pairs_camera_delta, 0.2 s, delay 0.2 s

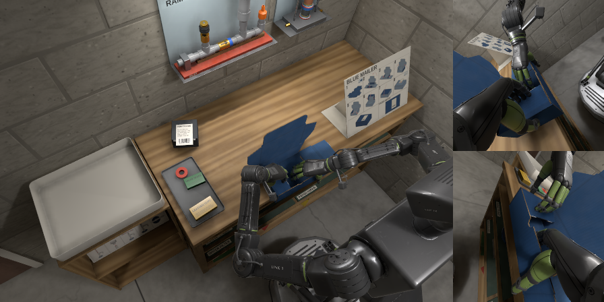R 351 127 1322, -8 48 87, -99 -13 -2, 96, tips 16 -12 123, 21 105 124, 3 107 125, -12 107 122, -28 105 102. L 204 137 1245, 8 48 88, -86 48 -19, 53, tips 15 -13 124, 21 -81 126, 4 -82 126, -12 -81 122, -27 -83 110. Base. Camera 1990, 0 -51 -86

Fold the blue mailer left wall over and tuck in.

R: position x=+6 y=+9 z=+14 rotation rx=-1.4 ry=+3.3 rz=-2.7 grip=-8 thumb thumb_x=-2 thumb_y=+0 thumb_z=-1 index index_x=+0 index_y=+0 index_z=+0 middle middle_x=+4 middle_y=-12 middle_z=+3 ring ring_x=+0 ring_y=-1 ring_z=+0 little little_x=+0 little_y=+0 little_z=+0 | L: position x=-1 y=+1 z=+3 rotation rx=-0.2 ry=-0.2 rz=+0.1 grip=-3 thumb thumb_x=+0 thumb_y=-4 thumb_z=+0 index index_x=+0 index_y=+2 index_z=-1 middle middle_x=+0 middle_y=+2 middle_z=+0 ring ring_x=+0 ring_y=+2 ring_z=+0 little little_x=+0 little_y=+1 little_z=+0 | base forward=+0 left=+0 turn_left=+0.0
